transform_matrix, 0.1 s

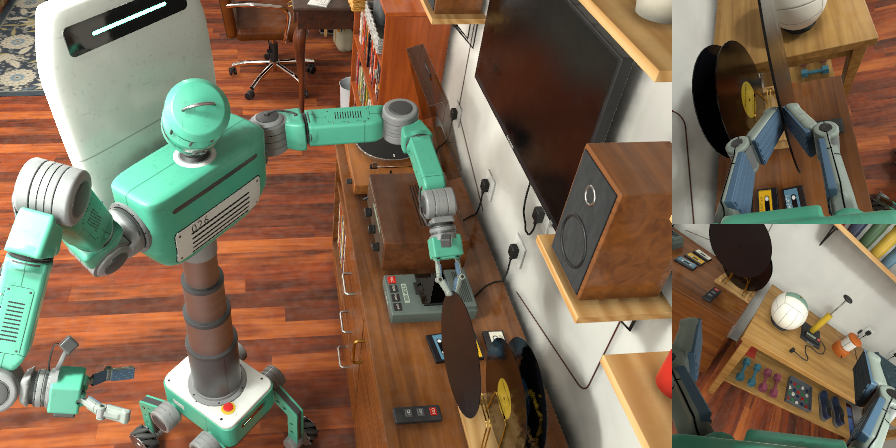R 387 -519 547, 70 67 -26, 71 -60 36, 116. L 672 186 406, 56 -52 -64, -70 -71 -5, 3. Base. Camera 1052 -877 1555, -43 62 -66, 81 59 4
right matrix: -0.088 0.710 0.699 0.387 0.436 -0.604 0.668 -0.519 0.896 0.363 -0.256 0.547; gripper: 0.116
left matrix: 0.432 -0.704 0.564 0.672 -0.481 -0.709 -0.515 0.186 0.763 -0.049 -0.645 0.406; gripper: 0.003
base: 0.000 0.000 0.000

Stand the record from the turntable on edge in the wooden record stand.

right matrix: -0.089 0.709 0.700 0.385 0.442 -0.601 0.665 -0.509 0.892 0.369 -0.260 0.552
left matrix: 0.427 -0.703 0.568 0.669 -0.471 -0.709 -0.524 0.195 0.772 -0.044 -0.635 0.406; gripper: 0.000
base: -0.001 0.003 0.000
